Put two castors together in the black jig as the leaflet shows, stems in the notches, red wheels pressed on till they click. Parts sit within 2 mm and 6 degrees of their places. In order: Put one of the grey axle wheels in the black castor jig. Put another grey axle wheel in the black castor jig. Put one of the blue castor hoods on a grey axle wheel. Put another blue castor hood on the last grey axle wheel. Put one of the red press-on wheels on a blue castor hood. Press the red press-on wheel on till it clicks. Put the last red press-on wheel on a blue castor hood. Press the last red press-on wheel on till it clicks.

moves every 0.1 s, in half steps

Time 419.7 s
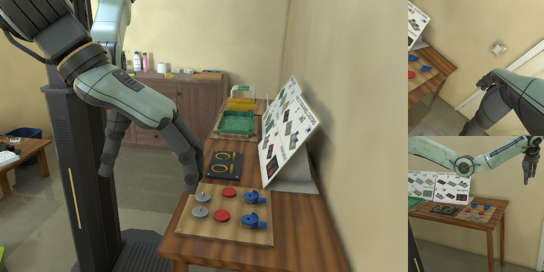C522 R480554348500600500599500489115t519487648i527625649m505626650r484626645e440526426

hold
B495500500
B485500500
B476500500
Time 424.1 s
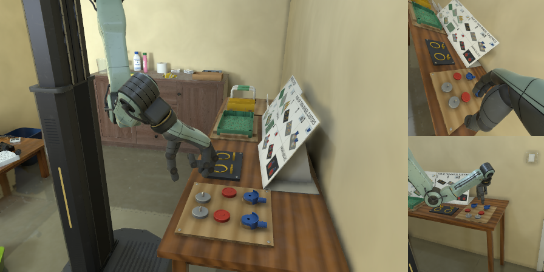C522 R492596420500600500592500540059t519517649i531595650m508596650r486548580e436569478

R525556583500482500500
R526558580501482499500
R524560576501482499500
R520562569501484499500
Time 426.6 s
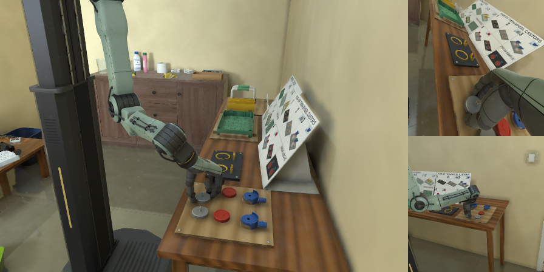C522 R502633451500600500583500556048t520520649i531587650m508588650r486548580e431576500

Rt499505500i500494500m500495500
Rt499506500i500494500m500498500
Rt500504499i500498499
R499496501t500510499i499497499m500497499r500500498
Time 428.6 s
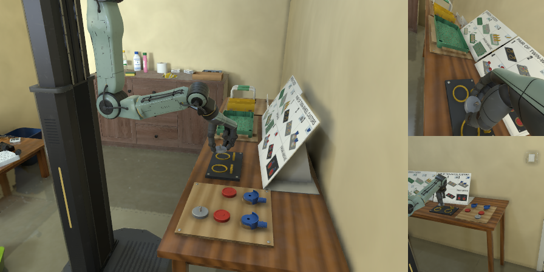C522 R520619518499600499583501556042t520523649i531583650m508585650r486551568e415577517

R521520579
R513536546
R505546514
R501538501
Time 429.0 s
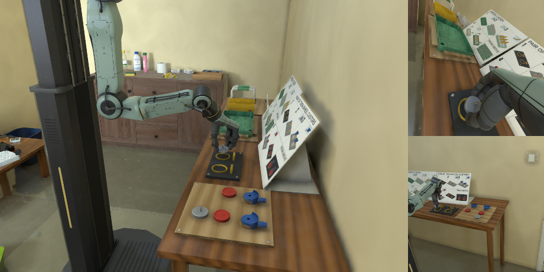C522 R523627529500600500583501556042t520523649i531583650m508585650r486551568e415577516

R500522500
R499510499t500513498i499493499m500493499
R499504499t499506499i500496500m500496500
R500502500i500496500m500496500
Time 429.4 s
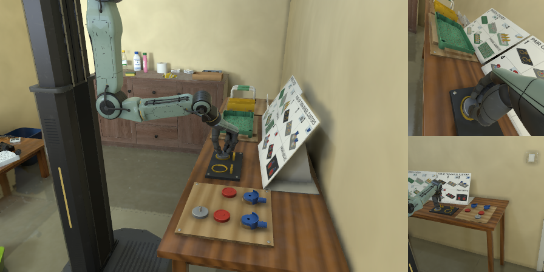C522 R523630529500600500583500556015t521540646i530574648m508575648r486551568e415577516

Rt499493503i501504502m500502502r500497512
Rt499495503i501501502m500500502
Rt499498502i501499501m500499502
Rt500503501m500496501
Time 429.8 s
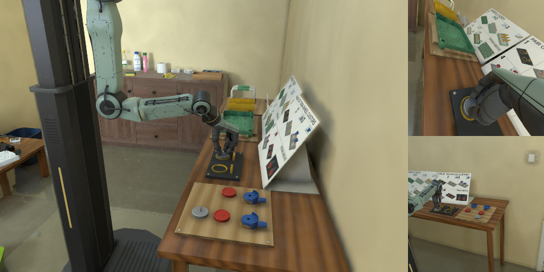C522 R523630529500600500583500556018t520537648i531574650m508574650r486548579e415577516

R503504500t500505500i500494500m500495500
R506506500t500505500m500495500
R507512502t500506500i500495500m500495500
R507518502t499500500i500504500m500504500
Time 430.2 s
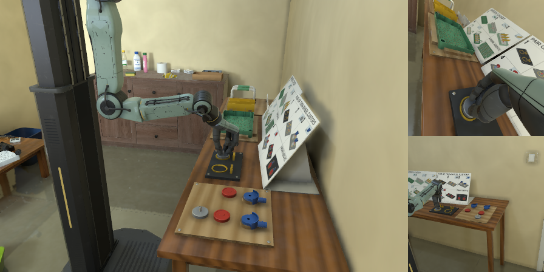C522 R523630529500600500583500556010t520539649i531568650m508568650r486548580e416577516

R503522500t499496499i500509500m500508500
R503524500t498492498i500512500m500512500
Rt498487499i500512500m500512500
Rt498483499i500512500m500513500
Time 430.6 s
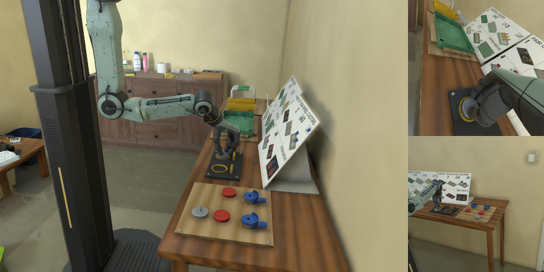C522 R524630529500600500583500556025t521535647i531579650m508579650r486548580e417577516

Rt497479500i500512500m500514500
Rt497474500i500511500m500511500
Rt497472501i500509500m500508500
Rt497474501
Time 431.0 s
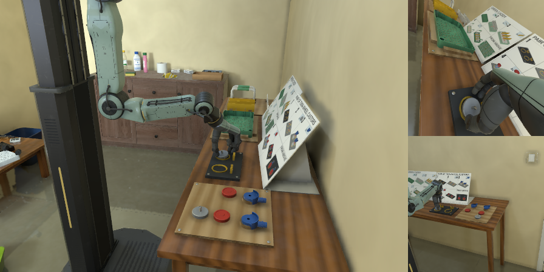C522 R524632529499600500583501556062t519512647i531593650m508594650r486548580e417578516

Rt500499501
Rt501510502
Rt501513502
Rt501508501
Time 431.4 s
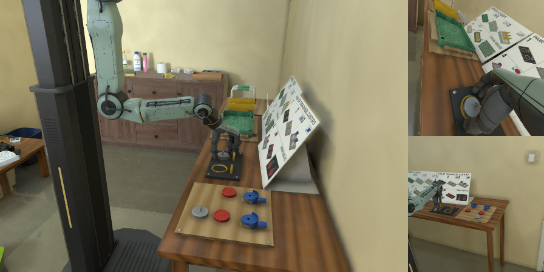C522 R524632529500600500583500556063t519513649i531596650m508595650r486548580e416577516

R500500500
R496496498
R490488498t501502500
R490470498
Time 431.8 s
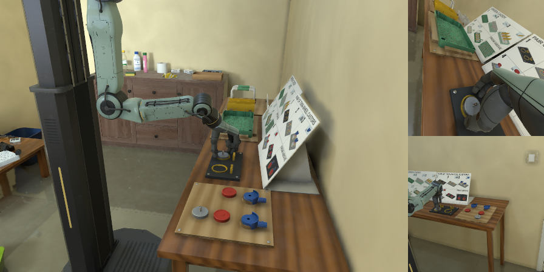C522 R523631529500600500583500556060t519516649i531596650m508595650r486548580e415577516

R493454496
R491448473
R486452447500496500500
R481468424
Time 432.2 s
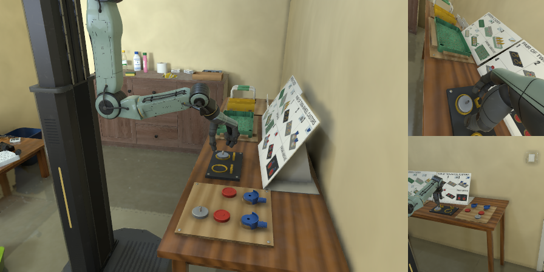C522 R521620522501600500582499557060t520517649i531596650m508596650r486548580e414577517

R479486407500496503500
R476498402500494503500
R478502400499494501500
R478502400499494501500
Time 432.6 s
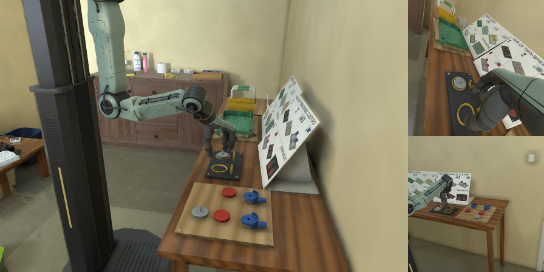C522 R516619501501600501580499560060t520517649i531596650m508596650r486548580e418577517

R475502400499494501500
R475500400497496503500
R476500402497496503500
R478502400499494501500
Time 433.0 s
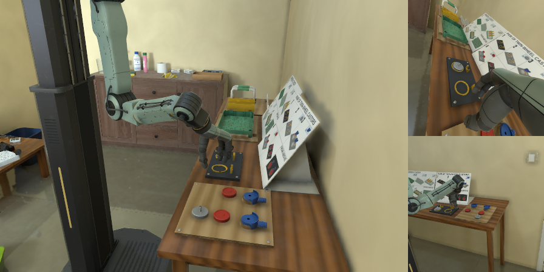C522 R511619482501600501578499562060t520517649i531596650m508596650r486548580e426577511

R477502399499494501500
R477500399499494501500
R476500402497494503500
R476500402497496503500
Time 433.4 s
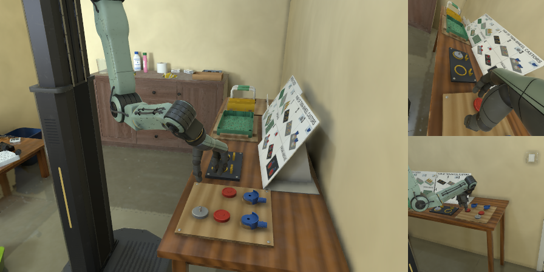C522 R505619457501600500575499566060t520517649i531596650m508596650r486548580e433575500

R476500402500496503500
R479502410500496503500
R482504419499496501500
R485512440
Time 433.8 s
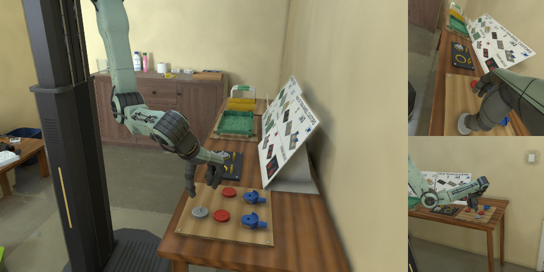C522 R501619437500600501573499569060t520517649i531596650m508596650r486548580e438571485

R491524464
R496526484
R499518496
R500508500
